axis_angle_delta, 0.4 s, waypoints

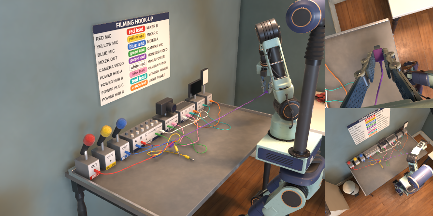R 259 -361 243, 2 -36 -93, -100 0 -2, 20. Base. Camera -370 1453 899, 57 -73 -39, -79 -61 -3

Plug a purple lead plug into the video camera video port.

position: -0.3 -1.1 0.3; rotation: -0.94 -0.10 0.33 0.1; gripper: 0.0
base: 0.0 0.0 0.0
